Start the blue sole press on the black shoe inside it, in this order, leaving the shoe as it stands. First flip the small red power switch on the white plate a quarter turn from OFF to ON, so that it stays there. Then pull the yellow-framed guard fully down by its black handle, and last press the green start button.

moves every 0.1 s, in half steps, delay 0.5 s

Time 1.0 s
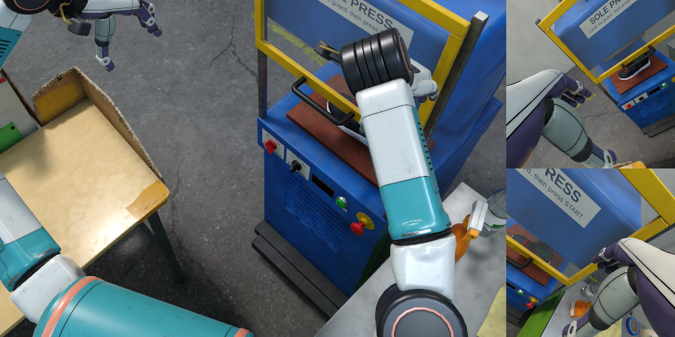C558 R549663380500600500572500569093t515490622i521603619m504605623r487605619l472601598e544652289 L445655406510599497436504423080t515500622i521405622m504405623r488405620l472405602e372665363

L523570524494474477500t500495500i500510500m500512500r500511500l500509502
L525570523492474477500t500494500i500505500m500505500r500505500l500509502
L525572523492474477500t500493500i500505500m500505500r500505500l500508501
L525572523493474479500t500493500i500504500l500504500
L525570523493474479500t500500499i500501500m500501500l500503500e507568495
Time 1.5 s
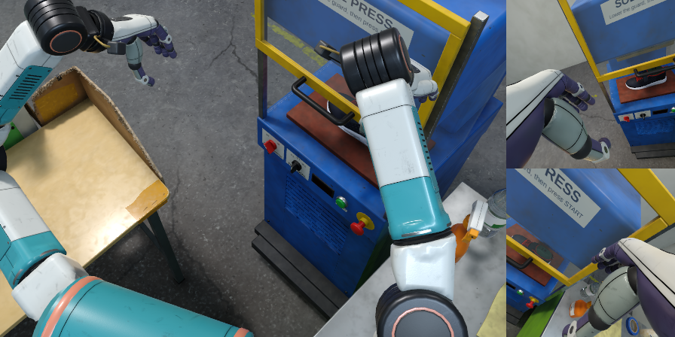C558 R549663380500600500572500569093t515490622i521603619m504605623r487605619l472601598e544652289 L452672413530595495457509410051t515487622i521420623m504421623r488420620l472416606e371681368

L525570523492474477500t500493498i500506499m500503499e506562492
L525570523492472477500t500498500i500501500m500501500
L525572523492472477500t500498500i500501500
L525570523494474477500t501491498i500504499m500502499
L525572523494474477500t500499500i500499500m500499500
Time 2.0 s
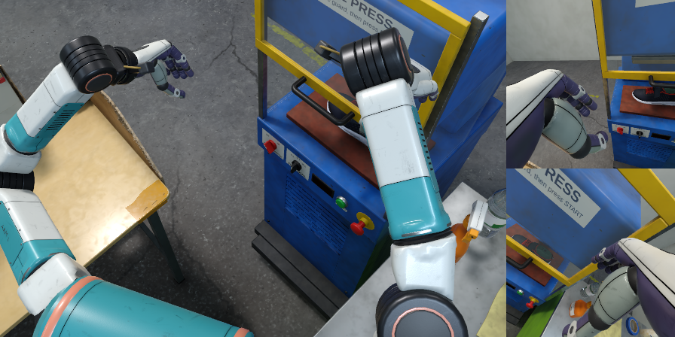C558 R549663380500600500572500569093t515490622i521603619m504605623r487605619l472601598e544652289 L460692420550586499483509402032t515478622i521430623m504431623r488430620l472428608e373705371

L526572521492474477500
L526572521492474477500
L525570523493472479500
L525572523493472479500
L527572522492472477500e538562481
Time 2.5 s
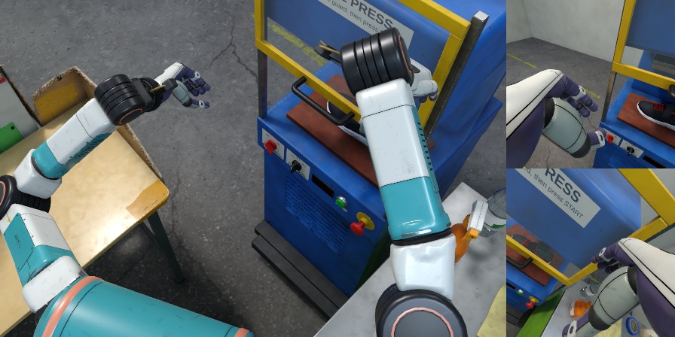C558 R549663380500600500572500569093t515490622i521603619m504605623r487605619l472601598e544652289 L468711427567574508509502400023t516472621i521434622m504433622r488430620l472429608e376722368

L527572522492474477500
L527570522494474477500
L528572520494472477500
L528572520492472477500
L529570522492474477500e560554471
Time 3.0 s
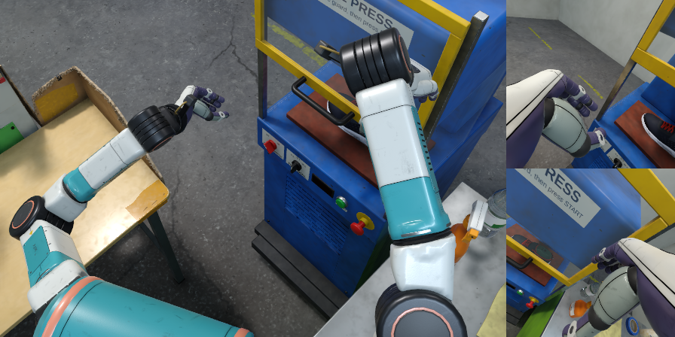C558 R549663380500600500572500569093t515490622i521603619m504605623r487605619l472601598e544652289 L476733434578558523536489407028t515474622i521431623m504431623r488430620l472429608e385742363

L527572522492474477500e562548470
L526566521493474479500e565544467
L525562517493476481500e562536470
L519550512495480485500
L514536510496486489500
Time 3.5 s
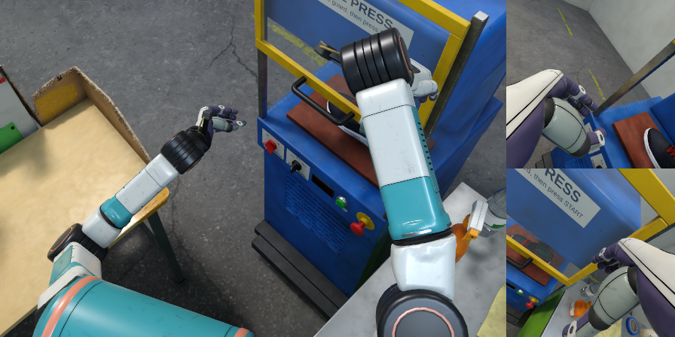C558 R549663380500600500572500569093t515490622i521603619m504605623r487605619l472601598e544652289 L483750441581544538552474419028t515474622i521431623m504431623r488430620l472429608e397756356

L508520506497492492500
hold
hold
hold
hold
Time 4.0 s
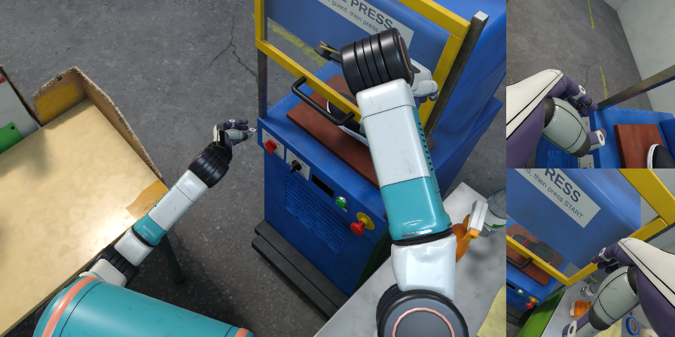C558 R549663380500600500572500569093t515490622i521603619m504605623r487605619l472601598e544652289 L490766446578532553562459433028t515474622i521431623m504431623r488430620l472429608e413767348

hold
L498496501
hold
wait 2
R500504500 L500504500e510510492
R500514500e500510500 L500514500e533530478
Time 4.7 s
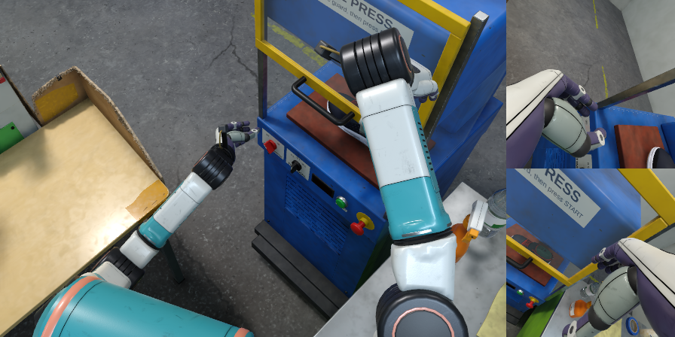C558 R549663380500600500572500569093t515490622i521603619m504605623r487605619l472601598e544652289 L490768447578531554563458435028t515474622i521431623m504431623r488430620l472429608e416768347

R500526500e501520497 L499526498e546548469
R502536499e506530498 L501538497e550558468
R500546500e510540499 L500548500e550560468
R500554500e512544498 L500552500e547556471
R500548500e508540499 L500546500e537552479
R500542500e506540500 L500542500e533550484
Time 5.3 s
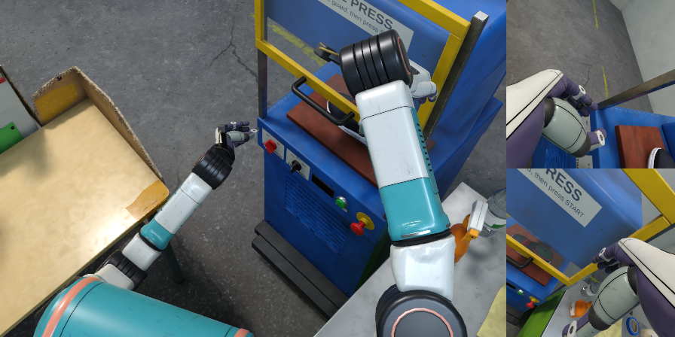C558 R549665380500600500572500569093t515490622i521603619m504605623r487605619l472601598e544653289 L490769447578531554563457435028t515474622i521431623m504431623r488430620l472429608e419771345

R499540498e507540502 L500542500e531548485
R500542500e507540502 L499542498e529546486
R500538500e505536502 L499536498e525544491
R499536498e505536502 L500536500e525544491
R499540498e509540501 L500540500e528544490
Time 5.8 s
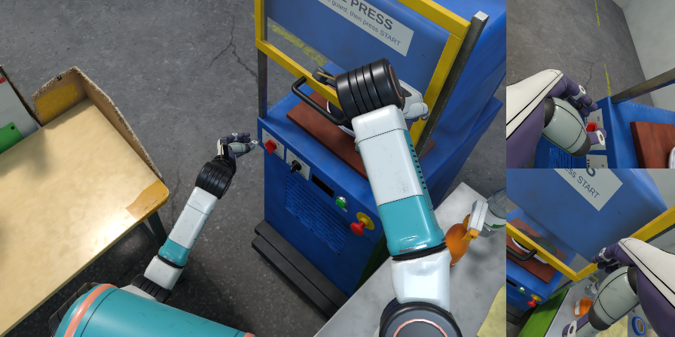C558 R550678380500600500572500569093t515490622i521603619m504605623r487605619l472601598e547663289 L490782447578531554563457435028t515474622i521431623m504431623r488430620l472429608e431787337

R500540500e509540501 L501540497e528544490
R500540500e507538502 L500540500e530544490
R497538499e509538501 L500538500e533542491
R497536497e509538501 L500536500e535542490
R499532496e507536502 L500530500e537540491
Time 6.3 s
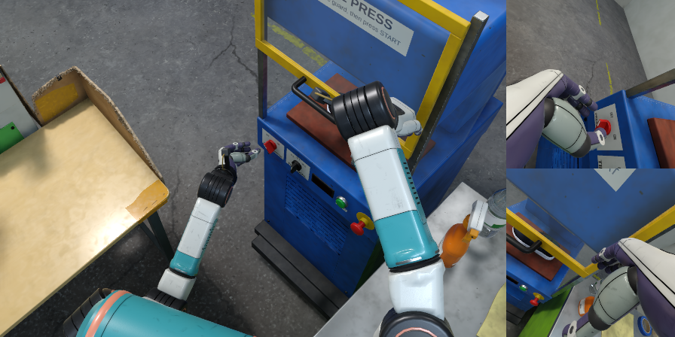C558 R550689380500600500572500569093t515490622i521603619m504605623r487605619l472601598e549674289 L490793447578531554563458435028t515474622i521431623m504431623r488430620l472429608e439799334

R499522498e503530503 L499522498e538536493
R497508497 Le537518491
hold
hold
hold
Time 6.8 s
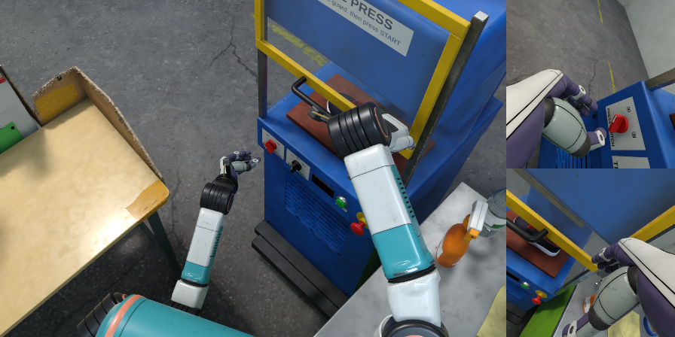C558 R550701380500600500572500569093t515490622i521603619m504605623r487605619l472601598e552687289 L490806447578531554563457435028t515474622i521431623m504431623r488430620l472429608e449814331

hold
L501500502
L506500506496500495500
L513502513490500491500e503494522
L519502519485498486500e493492534
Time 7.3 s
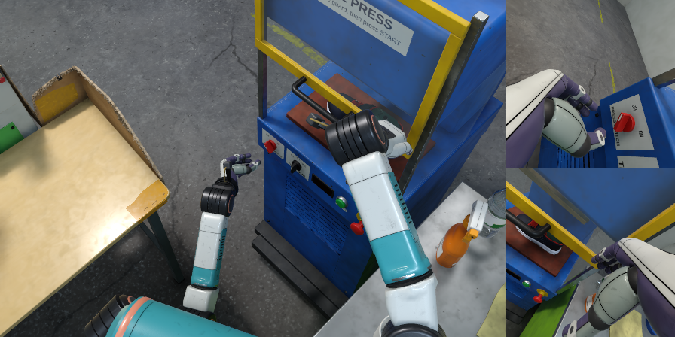C558 R549703380500600500572500569093t515490622i521603619m504605623r487605619l472601598e552688289 L490807447578531555563458435028t515474622i521431623m504431623r488430620l472429608e454816330

L522502522484500484500e487490541
L525502523485500486500e487488543
L526504525487500487500e487488541
L526500525493500492500e484488539
L523500524t500499500i500501500m500502500r500503500l500503500e483488536
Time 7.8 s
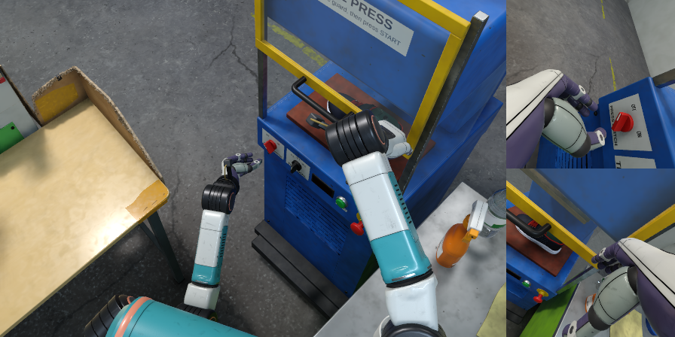C558 R549703380500600500572500569093t515490622i521603619m504605623r487605619l472601598e552689289 L492808448579530554561453436028t515474622i521431623m504431623r488430620l472429608e455815332

L517500518t500496500i500504500m500505500r500506500l500506500e484492527
L510498509r500506500l500506500e487494517
L505498502t500496500i500504500m500505500r500506500l500506500e487498511
L501498502t500497500i500504500m500505500r500506500l501505500e487498511
L501502502t500497500i500504499m500505500r500506500l501504500e491498505
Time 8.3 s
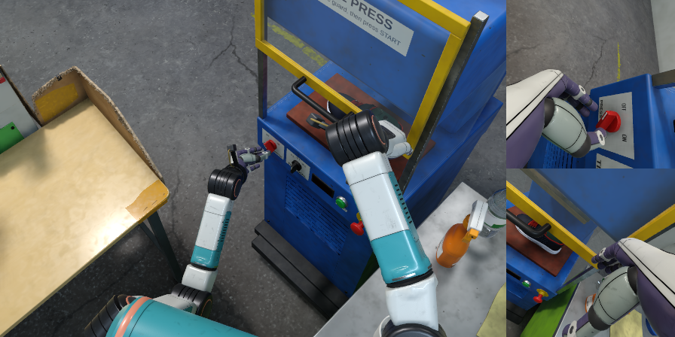C558 R549703380500600500572500569093t515490622i521603619m504605623r487605619l472601598e552689289 L499808455582527550555439443028t515474622i521431623m504431623r488430620l472429608e451812343

R500498500 Lt499497500i500504499m500505500r500506500l500505500e497498503
Lt499499500i500503499m500505500r500506500l500505500
Lt500501500i500501500m500505500r500506500l500505499
Li500499500m500505500l500505499
L499498498501500502500m500505500
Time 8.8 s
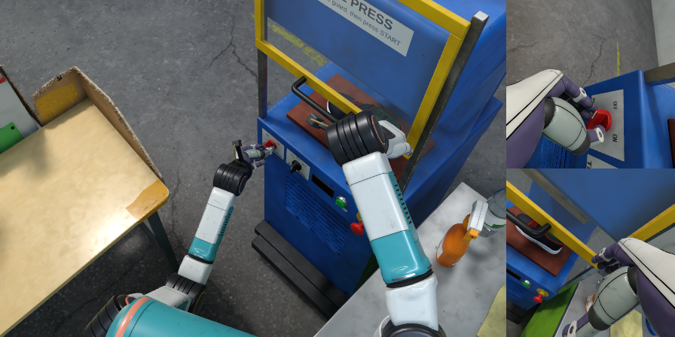C558 R549703380500600500572500569093t515490622i521603619m504605623r487605619l472601598e552689289 L502808458582527550555439443016t516469622i521437623m504438623r488439620l472438608e447810348

L499498498503500503500i500500501m500501500l500501500e489500504
L501498497510500509500i500500501e473502507
L501498497519500519500m500500499
L501498497526500525500i500502499l500501500e483506493
L503498497528500526500i500504499
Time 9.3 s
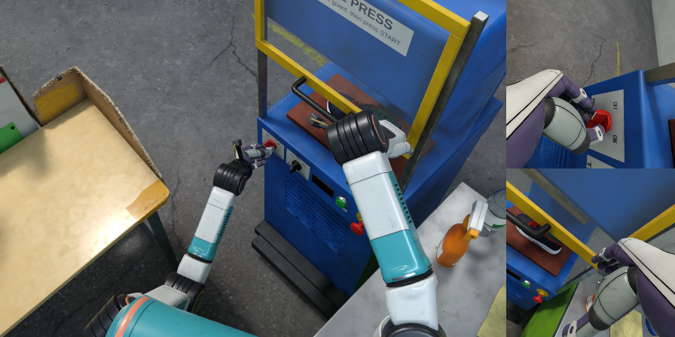C558 R549703380500600500572500569093t515490622i521603619m504605623r487605619l472601598e552689290 L502808458582527550555439443012t515469622i521440622m504445623r488447620l472444607e447810348

L500498500528500526500i500502500
L501500497528500526500t500493499i500498501m500501500r500498500l500498500
L501498497528500526500t502482494i499504499m500504498
L501498497528500526500t502476491i499509497m500506497
L501498497528500526500t501486495i500507498m500503498e493504492
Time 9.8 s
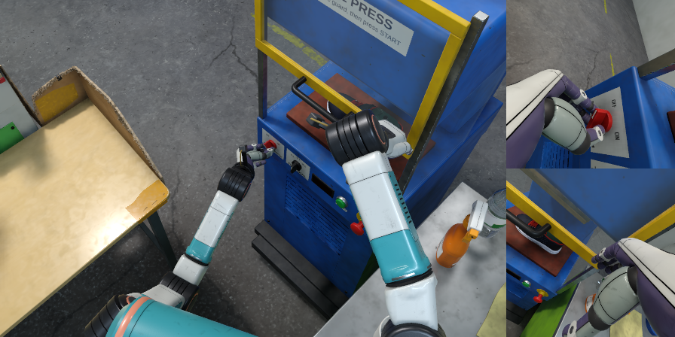C558 R549703380500600500572500569093t515490622i521603619m504605623r487605619l472601598e552689290 L502808458578531554562454436012t515469622i521439622m504446623r488448620l472445607e442811348

L500500500528500526500t501487495i500508498m500504498
L500500500528500526500t501484494i500510497m501505498
L501500497526500527500t501481492i499511497m501506498
L501500497526500527500t501482493
L500500500528500526500t501483493e495502498
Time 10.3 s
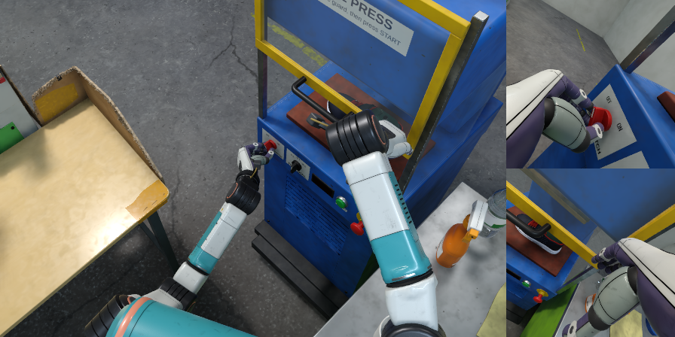C558 R549703380500600500572500569093t515490622i521603619m504605623r487605619l472601598e552689289 L502808457569534564569493428005t516464621i520439622m504448622r488446620l472444607e440813344

L500500500528500526500i500511497m500506497
L500500500528500526500t501482492i500512496
L502500499528500526500t501479490i500513496m500507496
L502500499526500527500t502476488i500514495m501508495
L502502499526500527500t502477489i500513496
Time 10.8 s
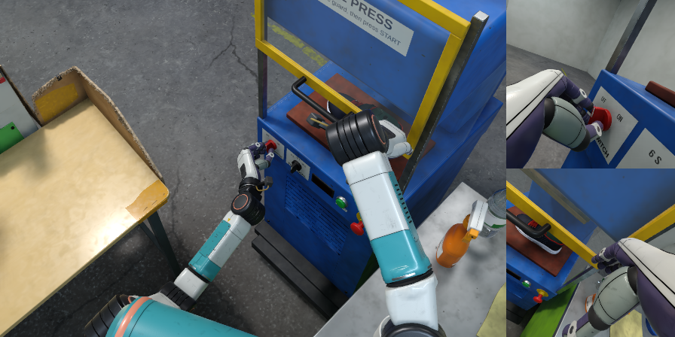C558 R549703380500600500572500569093t515490622i521603619m504605623r487605619l472601598e552689289 L502808457560533573567529431005t516464621i520439622m504448622r488446620l472444607e440814342

L502502499528500526500t501481491i500511496m501507496
L502500499528502526500t500483492i500510497
L502500499526502527500t501480491i500512496m500508496
L502500499526500527500t501478489i499514496m501509495
L502502499527500529500t501476488i499515495m501510495
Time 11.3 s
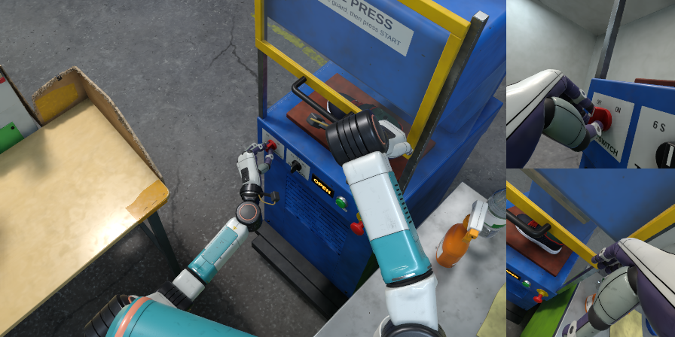C558 R549703380500600500572500569093t515490622i521603619m504605623r487605619l472601598e552689289 L502808457553528580557559442004t516463621i520440622m504448622r488446620l472444607e438814343

L502502499522500522500t501477490m501511495r500501500l500501500
L500500500510500511500t502476489i500515495r500502500
Lt502475488m500513494
L502500499l500501500
Lm498513493
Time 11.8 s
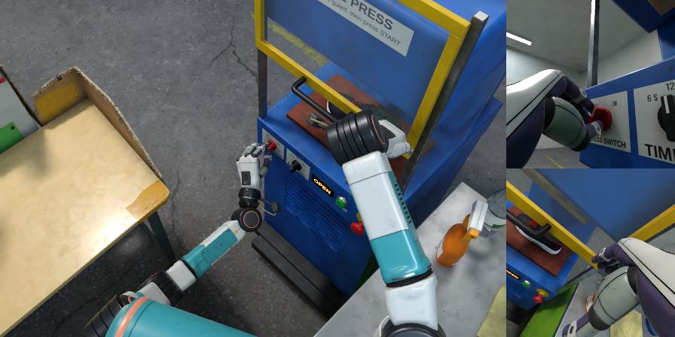C558 R549703380500600500572500569093t515490622i521603619m504605623r487605619l472601598e552689289 L502808457547518586539584461004t516463621i521440622m504447622r488446620l472444607e432811350

L503500497500502500500t500485494i499508498m496509496
L501500496t499499500i500501500m499501500
L492500490t500501500i500499500m501500500r500499500l500499500
L476500474m502499500r500498500l500498500
L463496460t500501499i500499500l500497500
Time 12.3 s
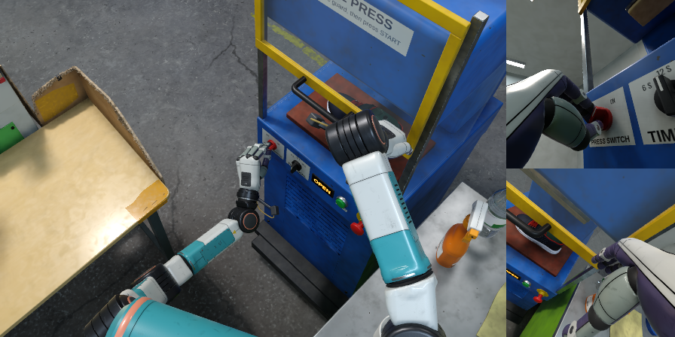C558 R549703380500600500572500569093t515490622i521603619m504605623r487605619l472601598e552689289 L501808458545514588529591470004t517463621i521442622m509446623r488448620l472445607e430809353

L456490454500498500500i500498500m501499499r500498500
L467474452501492502500t499505500i500494500m500490501r500494500l500493500
L488446453500486506500t499508501i500491501m500487501r500489500l500490501
L510422454499482511500t499511501i500488500m498488500r500485500l500489500
L521408457498478513500t499510501i500489500m499492499r500490500l500487500
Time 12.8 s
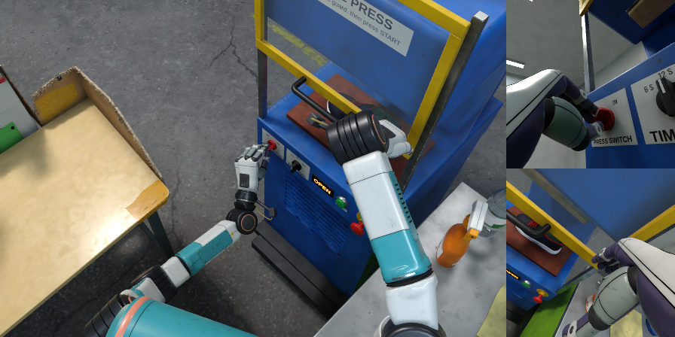C558 R550703380500600500572500569093t515490622i521603619m504605623r487605619l472601598e552689290 L498808454546515588529591470006t516464621i521439622m507445624r488447620l472445607e424811349

L526400459498476513500m497494499r500492500l501491500
L529398460500478513500t500503500i500498500r500495500e557508487
L529400460500484513500e532494521
L527400461501490515500i500502500l500499500e528492526
L527400461501496515500i500503500e534492518
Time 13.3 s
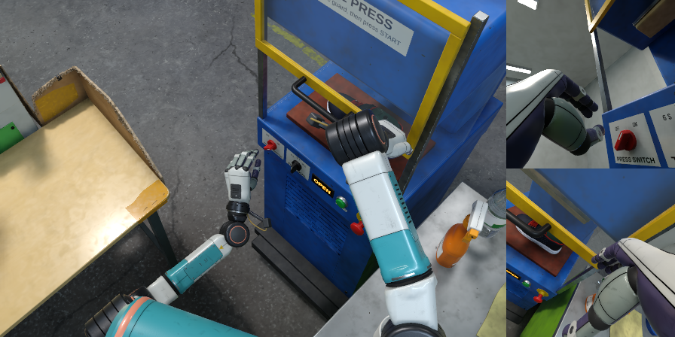C558 R549703380500600500572500569093t515490622i521603619m504605623r487605619l472601598e552689290 L494798442537517591527592472024t515471622i521431623m507433624r488436620l472435608e421815338

L527402461499506515500e530492519
L523400462499514515500e517486532
L521400463500522513500e513482542
L519402464500528513500
L518410466500532513500
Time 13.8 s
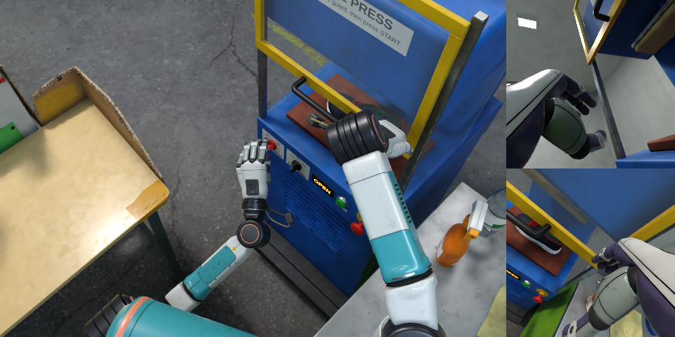C558 R549703380500600500572500569093t515490622i521603619m504605623r487605619l472601598e552689290 L501770432519522596520595475036t515477622i521425623m504427623r487427620l473426608e434817336

L517416469499536511500
L515422471499538511500
L516424473499538511500e464432591
L516424473497538510500e467424588
L518430479497534510500
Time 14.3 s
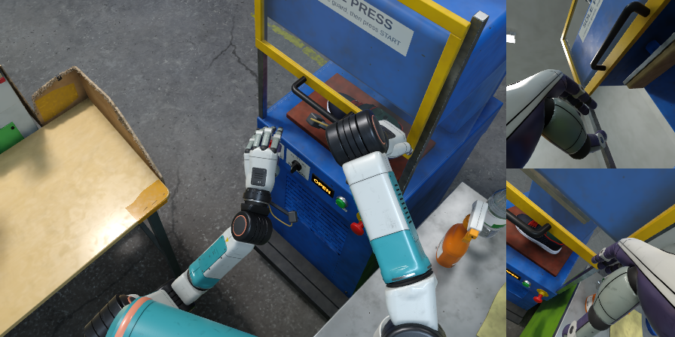C558 R550703380500600500572500569093t515490622i521603619m504605623r487605619l472601598e552689290 L508741420533526591502596472035t515477622i521427623m504427623r487427620l473425608e438810351

L527442493499530509500
L537462510500524506500
L543486527499514503500
L545502537
L540508537
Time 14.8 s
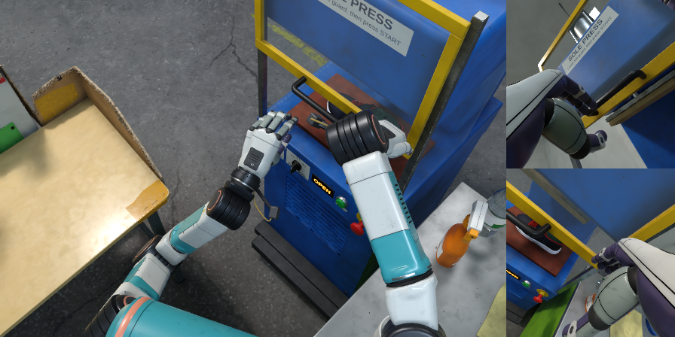C558 R549703380500600500572500569093t515490622i521603619m504605623r487605619l472601598e552689289 L513722413556531577484595474035t515477622i521427623m504427623r488427620l473425608e432796370

L531508529t500497500i500503500m500504500r500505500l500502500
L519504517t500495500i500505500m500506500r500507500l500504500
L509502507i500505500l500504500
L503500503t500496500i500505500m500506500r500507499l500506500
L501500504t500496500i500505500m500506500r500507500l500506500
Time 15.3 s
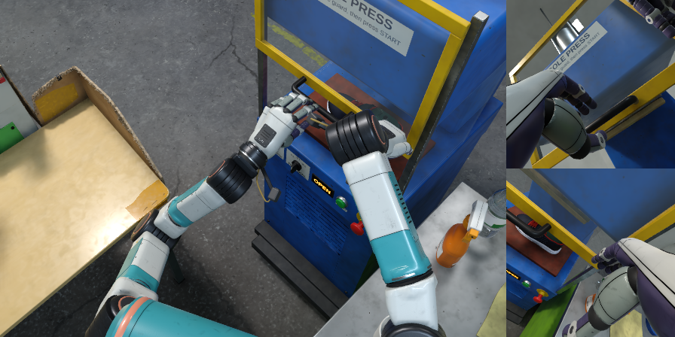C558 R549703380500600500572500569093t515490622i521603619m504605623r487605619l472601598e552689289 L524714417567535566475594476035t515477622i521427623m504427623r487427620l473425608e434785379

L501500502t500496500i500505500m500506500l500506500
Lt500496500i500506499m500506500r500505500l500505500
Lt500496500i500505499m500506500r500506500l500505500
Lt500496500i500504499m500506500r500502499l500504500
Lt500496500i500499500m500506499r500501499l500505500
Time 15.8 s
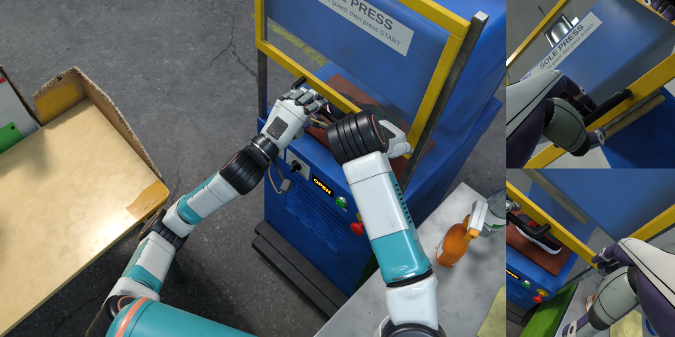C558 R549703380500600500572500569093t515490622i521603619m504605623r487605619l472601598e552689289 L529716421567534566475594476024t515473622i521433623m504434623r488434620l472430608e437785379

Lt500495500i500496501m500500499l500505500
L499504498t500495500m500500499l500505500
L499512498t500495500l501500500
L499526498t500495500
L500544500t500497500l501500500
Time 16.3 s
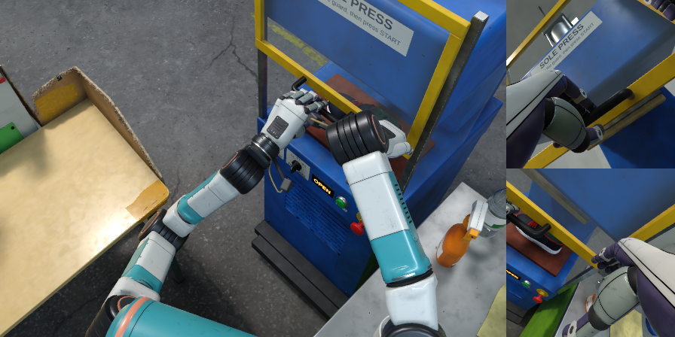C558 R549703380500600500572500569093t515490622i521603619m504605623r487605619l472601598e552689290 L529715422567534566475594476011t515467622i521440622m504442624r487441620l472439608e437785379

L500566500t501491496i499507499m500505498r501503499l500503500
L500586500t502481490i499513497m500509496r501505498
L500600500t504473484i499518495m501512495r501507498l501505499
L499604498i499515496m501511495e472556442
L497604499t504474485i499515495m501511495r500505498e475552439
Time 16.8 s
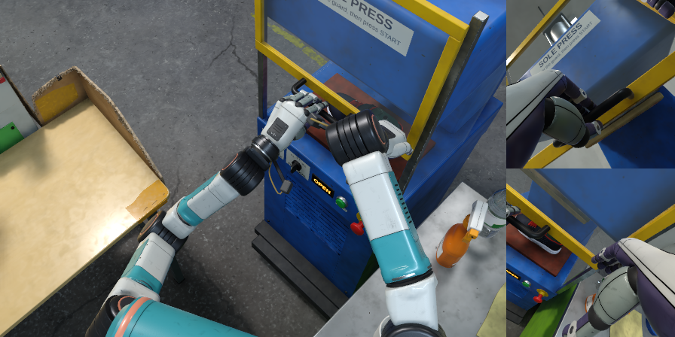C558 R549703380500600500572500569093t515490622i521603619m504605623r487605619l472601598e552689289 L529718422567534566475594477007t515461622i521436623m504441624r487439620l472440608e436787378

L497604499r500505498l501503500
L497606499l501502500
L497606499
L497606499t503474486l501505499
L497604499
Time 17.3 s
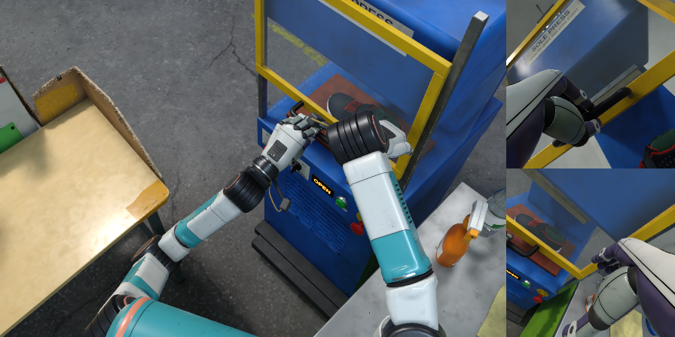C558 R550703380500600500572500569093t515490622i521603619m504605623r487605619l472601598e552689290 L529740422567534566475594477001t516458621i521440622m505443623r488440619l472440608e430800366

L497596499
L497580497
L497562497i500514496l501503499
L497544497
L497534497
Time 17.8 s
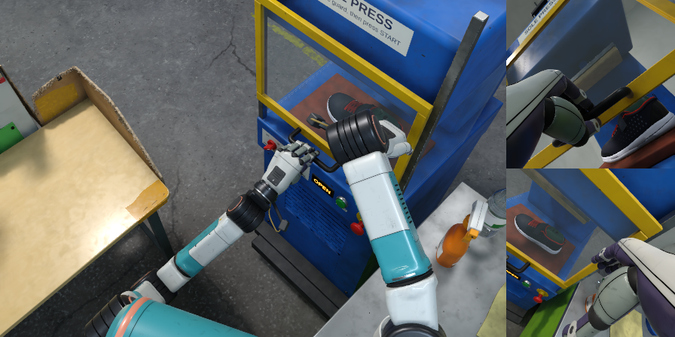C558 R549703380500600500572500569093t515490622i521603619m504605623r487605619l472601598e552689289 L529767422567534566475594477001t516458621i521440622m505443623r487440619l472440608e428812348

L497528497l501501500
L497522497
L497514497
Lt503475486l501503499
hold
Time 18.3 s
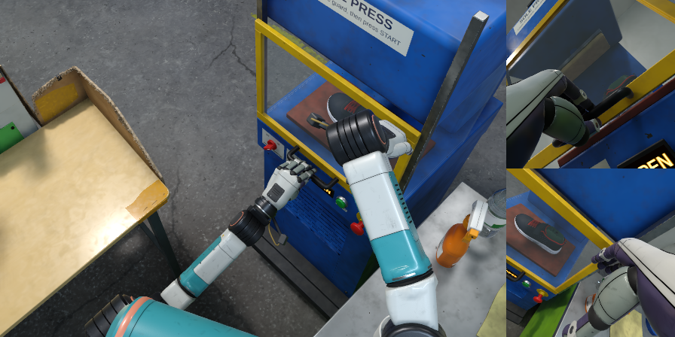C558 R550703380500600500572500569093t515490622i521603619m504605623r487605619l472601598e552689289 L529786422567534566475594477001t515458621i521440622m505443623r487440619l472440608e431817336

hold
Ll501501500
hold
Le490500501
hold
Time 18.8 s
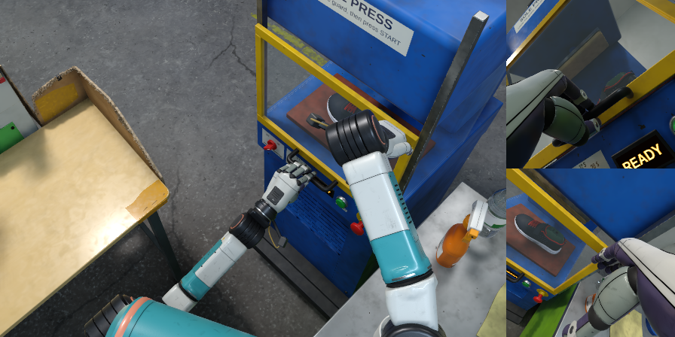C558 R549703380500600500572500569093t515490622i521603619m504605623r487605619l472601598e552689289 L529789422567533566476594477001t516457621i522440622m505443623r487439619l472439608e432817334

Lt503476487l501503499
Le490500501
hold
Lr501506498l501501500e486496507
Le481494511
Lt503477488i499514496l501500500e476492517
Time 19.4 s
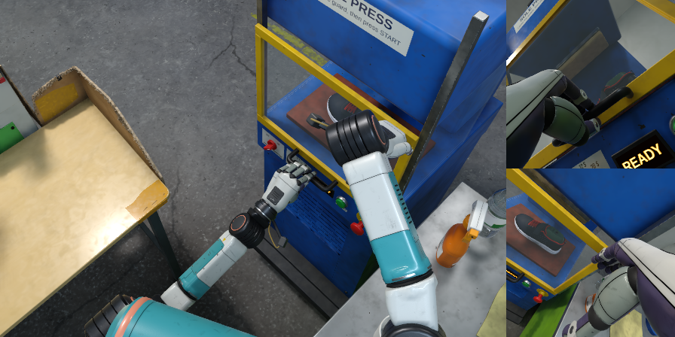C558 R549703380500600500572500569093t515490622i521603619m504605623r487605619l472601598e552689289 L529789422567534566476594477001t516457621i522440622m505442623r487439619l473438608e431817335

L497510497t501489495i499507498m500505498r500503499e476492517
L497506497t500501500i500501500m500501500r499500500l499500500
L494500496i500499500m500499500
L491496493t500501500r500500499l500499500
L481494483m500500499r501500500
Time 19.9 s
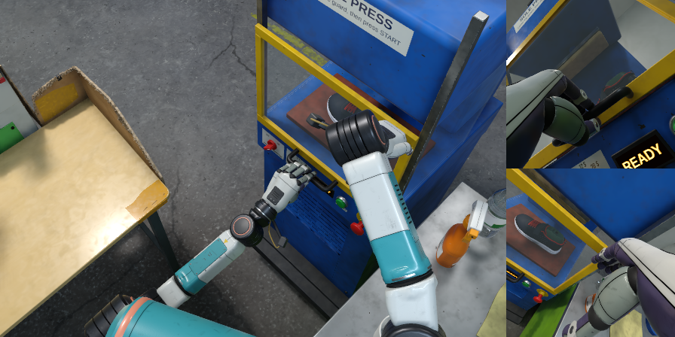C558 R549703380500600500572500569093t515490622i521603619m504605623r487605619l472601598e552689289 L529789422567534566476594477001t516457621i522439622m505442623r487439619l473438608e427816339

L469494471t500501500i500501500m500500499r501500499l500498500
L462502456t500504499i500497500m500499498r501497499l500495500
L463514449t500511500i500491500m500497497r500493499l500493500e460510452
L488528447503496501500t500514500i500488500m500492498r500490500l500488500
L520548449503492501500t500513501i499490500m500492500r500492500l500489499e545536408
